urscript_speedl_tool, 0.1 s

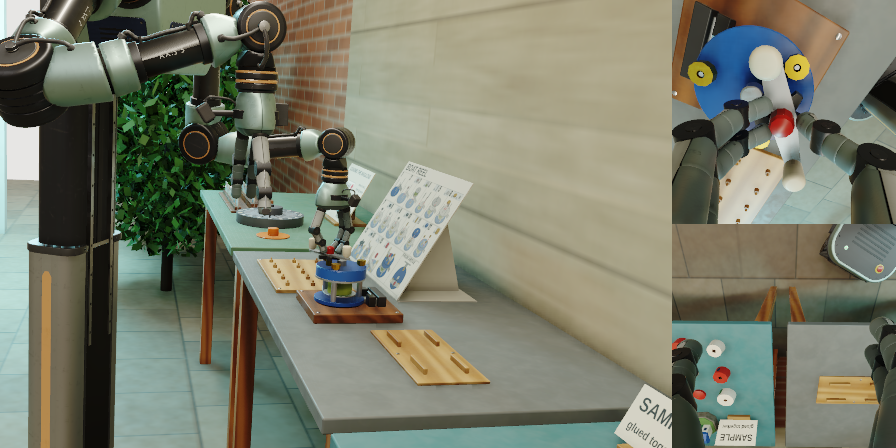R -107 169 1136, 3 100 0, -30 1 95, 126, tips 0 -75 146, 12 74 147, -12 74 147. L 13 367 1769, 0 100 0, -80 0 -60, 18, tips 0 18 145, 12 -17 148, -12 -17 146. Base. Camera 519, 1 18 98, 100 -7 0

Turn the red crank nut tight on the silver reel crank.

speedl(in_tool([0.000, 0.000, 0.000, 0.00, 0.00, 0.00]), a=5) # right
rq_move(0) # right
set_thumb([0.000, 0.000, 0.000]) # right
set_index([0.000, 0.000, 0.000]) # right
set_middle([0.000, 0.000, 0.000]) # right
speedl(in_tool([0.000, 0.000, 0.000, 0.00, 0.00, 0.00]), a=5) # left
rq_move(209) # left
set_thumb([0.000, 0.000, 0.000]) # left
set_index([0.000, -0.013, -0.002]) # left
set_middle([0.000, -0.008, -0.009]) # left
set_base([0.000, 0.000, 0.00])
